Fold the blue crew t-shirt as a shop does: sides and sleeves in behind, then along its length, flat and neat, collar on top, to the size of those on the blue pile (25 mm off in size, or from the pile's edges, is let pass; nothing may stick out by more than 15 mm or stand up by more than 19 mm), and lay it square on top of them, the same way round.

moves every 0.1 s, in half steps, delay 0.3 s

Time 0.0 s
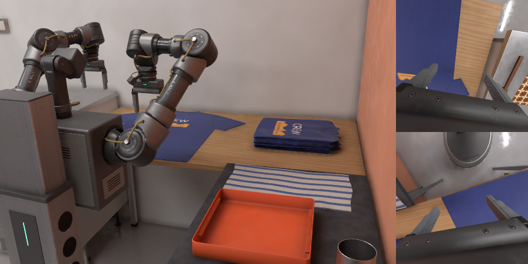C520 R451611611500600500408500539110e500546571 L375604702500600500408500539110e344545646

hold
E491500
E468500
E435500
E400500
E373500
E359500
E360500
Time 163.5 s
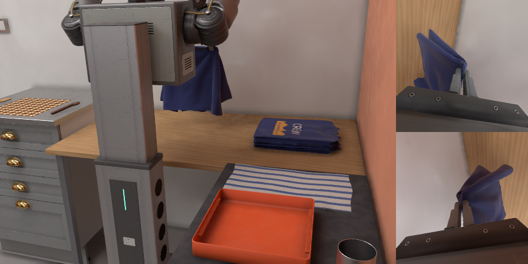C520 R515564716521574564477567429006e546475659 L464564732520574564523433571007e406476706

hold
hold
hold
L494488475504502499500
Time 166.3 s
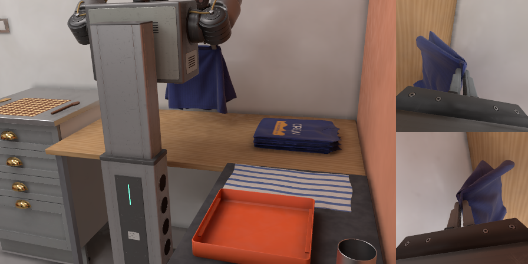C520 R518565724521574564477567429006e549475667 L467565741521574564523433570007e408477715

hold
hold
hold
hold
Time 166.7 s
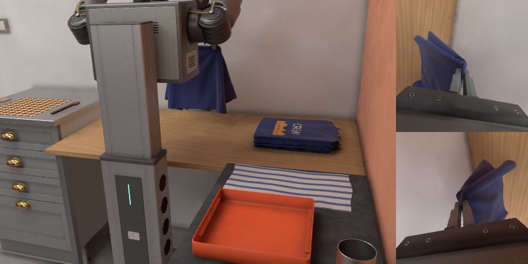C520 R518565724521574564477567429006e549475667 L467565741521574564523433570007e408477715

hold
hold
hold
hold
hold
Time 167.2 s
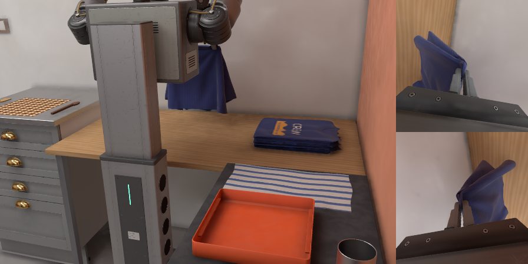C520 R518565724521574564477567429006e549475667 L467565741521574564523433570007e408477715

R502498504502500499500 L502498504502500499500
R502496510504500498500 L502496510504500498500
R506498519505500498500 L504498520505500498500
R509500531505500498500 L509500531505500498500
R512502543507500497500 L512502543507500497500
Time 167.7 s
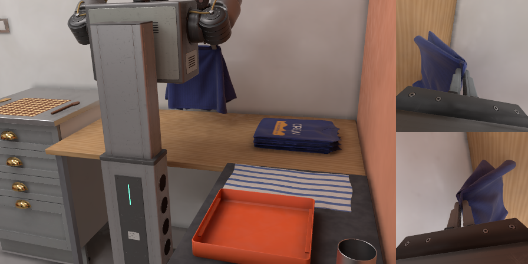C520 R518565725521574564477567430006e549475667 L467565741521574564523433570007e408477715

R516502552509500496500 L514502553509500496500
R518504560512500497500 L518504560511500495500
R520506566514500496500 L520506566512500497500e505526515
R521506567514498496500 L521506567514500496500
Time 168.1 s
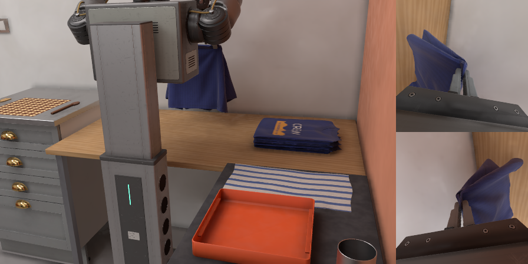C520 R520565731522571567478570432006e550478669 L469565747522571567522429567007e408479717

R522506569514498496500e506530515 L522506569514500496500
R525508572514500496500e503532516 L523508573513500494500
R523510573514500496500e502536519 L524510575515500494500
R523512573515500494500e504542520 L523514573515500495500
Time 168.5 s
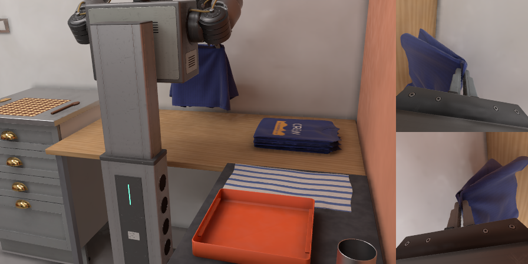C520 R524566744524565573480576439006e552485672 L473566761523565573520424561007e408485720

R522518569514500496500e502542519 L523518567514500496500
R518532556512500497500e504550520 L519530553511500495500
R512544536510498498500e515564520 L513544536509500496500
R501556506504498498500e515560515 L502558505504502498500e498556520
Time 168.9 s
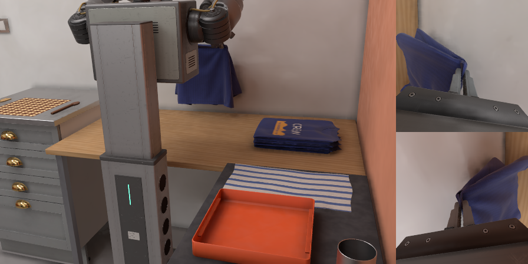C520 R529569761526556579483583447006e553494677 L478569778525556579517417553007e410495724

R492560477498500501500 L494560476498502501500e491554519
R482554453493500503500 L484552454492500501500
R478544440490500502500 L481544441490500502500
R479538437490500502500 L479540437490500502500
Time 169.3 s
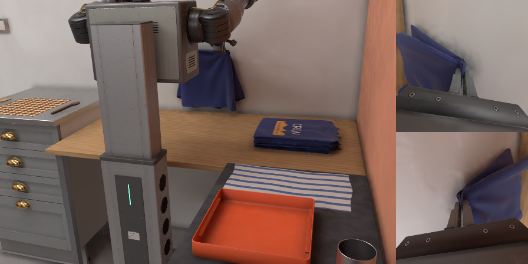C520 R532577767526552581484585450006e555503680 L480577784526552581516414549007e411503727

R480540439491500504500 L481542436491500504500
R481542441491500504500e492510506 L482540440491500504500e513506499
R483544442488500503500 L483542442488500503500
R481542443488500503500 L481542443488500503500
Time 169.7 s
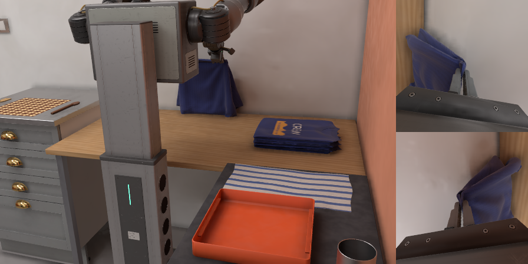C520 R528587756525557578483582445006e555508681 L477588773526557578518418554007e410509729

R481542441490500502500 L479544442491498504500
R481544443490500502500 L481546443491500504500
R483550446490502502500e480522513 L485548445491500504500
R484552448489502505500e480524513 L484552448488500503500e524516496
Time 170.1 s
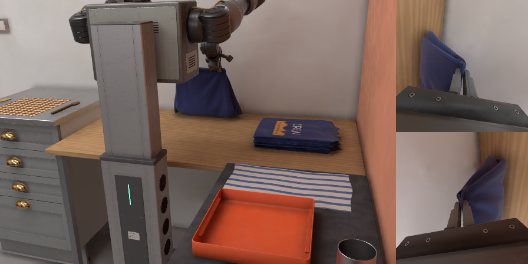C520 R523597743523564573480577439006e553512683 L472597759524564573520423561007e413513729

R482554449488500503500 L482554449488500503500e528516494
R483552451490500502500 L483552451489500505500e526522495
R484554448488500503500 L484554448489500505500
R485554450488500503500 L485554450489500505500
